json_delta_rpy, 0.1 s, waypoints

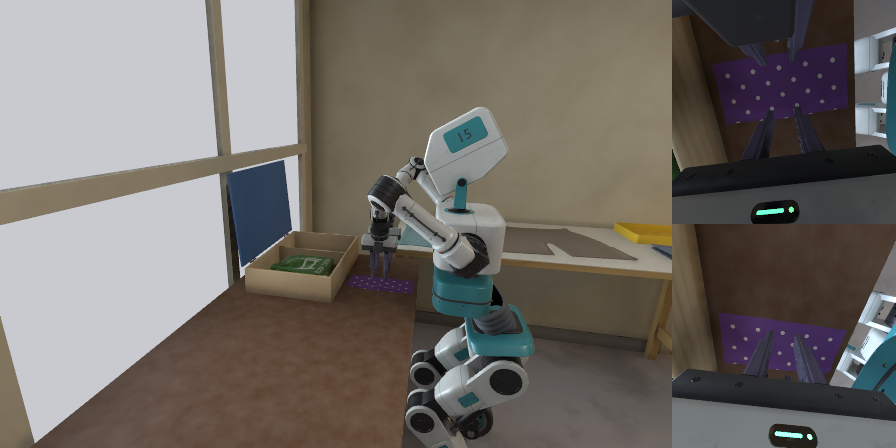R 338 -107 56, -1 14 -99, -100 0 1, 35. L 341 -9 56, 0 -14 -99, -100 -1 0, 35. Base. Camera 173 1303 631, 24 -93 -27, -97 -25 0

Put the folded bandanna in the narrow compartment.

{"right": {"position": {"x": 0.0, "y": 0.0, "z": -4.0}, "rotation": {"roll": -0.2, "pitch": -0.3, "yaw": 0.5}}, "left": {"position": {"x": 0.0, "y": 0.0, "z": -4.0}, "rotation": {"roll": 0.0, "pitch": 0.0, "yaw": -0.1}}, "base": {"forward": -0.3, "left": 0.1, "turn_left": 0.0}}
